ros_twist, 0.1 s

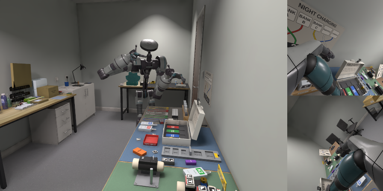R 669 -310 594, 87 46 -18, 44 -89 -13, 119, tips 21 -14 152, 30 130 154, 6 130 155. L 799 37 362, 72 -57 -40, -63 -77 -3, 119, tips 21 14 152, 30 -130 154, 6 -130 154. Base. Camera 2450 -857 626, -93 31 -22, 31 95 0

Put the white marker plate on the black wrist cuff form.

right_twist: {linear: {x: 0.000, y: 0.000, z: 0.000}, angular: {x: 0.00, y: 0.00, z: 0.00}}
right_gripper: {position: 0.119}
right_thumb: {thumb_x: 0.000, thumb_y: 0.000, thumb_z: 0.000}
right_index: {index_x: 0.000, index_y: 0.000, index_z: 0.000}
right_middle: {middle_x: 0.000, middle_y: 0.000, middle_z: 0.000}
left_twist: {linear: {x: 0.000, y: 0.000, z: 0.000}, angular: {x: 0.00, y: 0.00, z: 0.00}}
left_gripper: {position: 0.119}
left_thumb: {thumb_x: 0.000, thumb_y: 0.000, thumb_z: 0.000}
left_index: {index_x: 0.000, index_y: 0.000, index_z: 0.000}
left_middle: {middle_x: 0.000, middle_y: 0.000, middle_z: 0.000}
cmd_vel: {linear: {x: -0.028, y: -0.170}, angular: {z: 0.01}}
